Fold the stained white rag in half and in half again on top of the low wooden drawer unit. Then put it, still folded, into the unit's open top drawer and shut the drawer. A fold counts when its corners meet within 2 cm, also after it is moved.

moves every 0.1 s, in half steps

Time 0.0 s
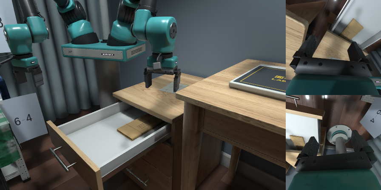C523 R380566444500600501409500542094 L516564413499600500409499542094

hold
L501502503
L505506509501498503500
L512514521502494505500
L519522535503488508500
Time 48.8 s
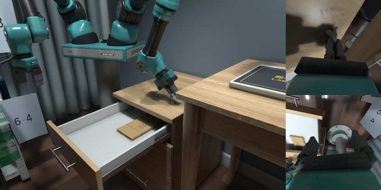C523 R380566444500600501409500542094 L536592462555578471569438463007

L460520521
L462520520
L465518519
L471514515
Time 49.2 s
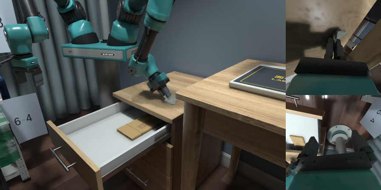C523 R380566444500600501409500542094 L529596466555579471569438463007

L477510512500500500507
L485504509
L491500505502500501503
L489496506
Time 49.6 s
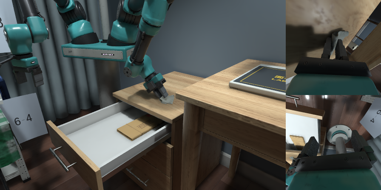C523 R380566444500600501409500542094 L524598468555579471569438463016

L482492510500500500500
L476490513
L474490514
L475484513
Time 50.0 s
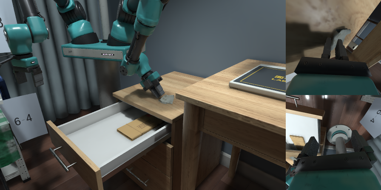C523 R380566444500600501409500542094 L520596471554579471569438463016

L480480511501500503510
L496482500511500520500
L512486492521500536512
L520486489524500544500
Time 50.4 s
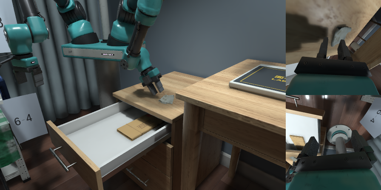C523 R380566444500600501409500541094 L518592471543587477577451459033

L522486490523500546508
L520486489522500543500
L517486492520500538500
L512488492515500531500
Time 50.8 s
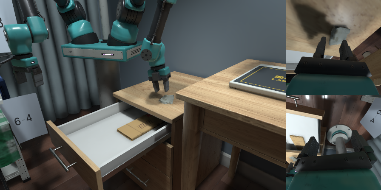C523 R380566444500600501409500542094 L522589470515599494587484453041

L507498494
L502504496
L501504498499500502500
hold
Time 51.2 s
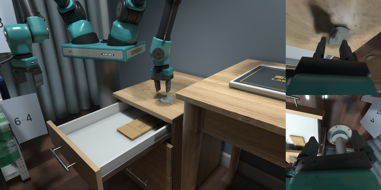C523 R380566444500600501409500542094 L523589469508600496588491453041

hold
hold
L506502487503500503519
L513506475506500507535
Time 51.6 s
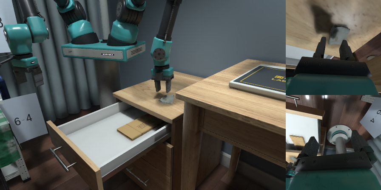C523 R380566444500600501409500542094 L524589468506600497588493453041

L515508472505500509500
L514508473504500511535
L511512481
L507516490
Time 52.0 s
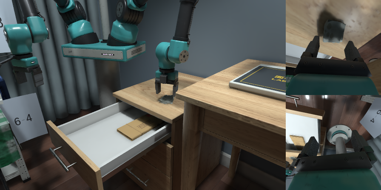C523 R380566444500600501409500542094 L526591463500600501588500453077

L500520496
L500524500
L500526500
L500524500
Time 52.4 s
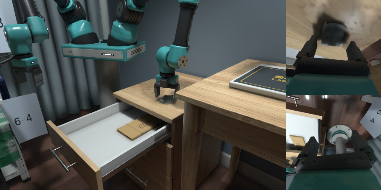C523 R380566444500600501409500542094 L527596463500600501588500453085

L498520499
L500514500
L500510500
L500508500
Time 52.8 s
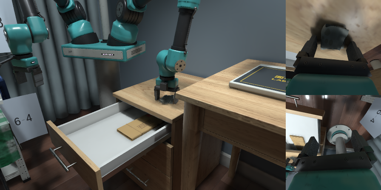C523 R380566444500600501409500542094 L526600462500600500588500453085

hold
L500502500
hold
hold
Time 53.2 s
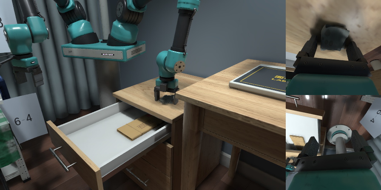C523 R380566444500600501409500542094 L526601462500600500588500453085

L500500500500500500490
L501502498500500500481
hold
hold
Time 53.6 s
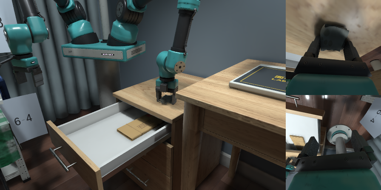C523 R380566444500600501409500542094 L526601462500600500588500453066

hold
L500500500500500500494
hold
hold
hold
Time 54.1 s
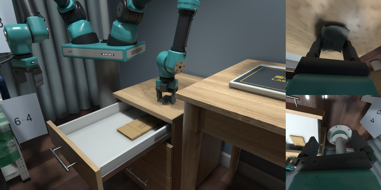C523 R380566444500600501409500542094 L526601462500600500588500453060

L501500498500500500495
hold
hold
hold
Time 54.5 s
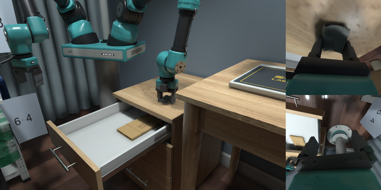C523 R380566444500600501409500542094 L527601462500600500588500453056

L502500501500500500496
hold
hold
hold
L501500498500500500496
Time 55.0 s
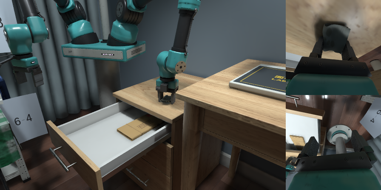C523 R380566444500600501409500542094 L527601462500600500588500453052

hold
hold
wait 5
L500498500500500500510
hold
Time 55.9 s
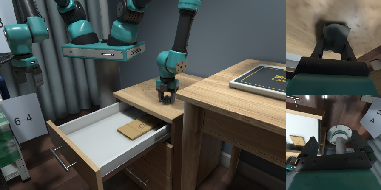C523 R380566444500600501409500542094 L527601462500600501588500453049

hold
hold
L500500500500500500512
hold
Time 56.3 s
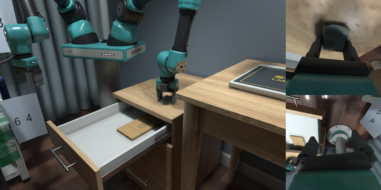C523 R380566444500600501409500542094 L527601462500600500588500453066

hold
hold
L500498500500500500510
L500496500
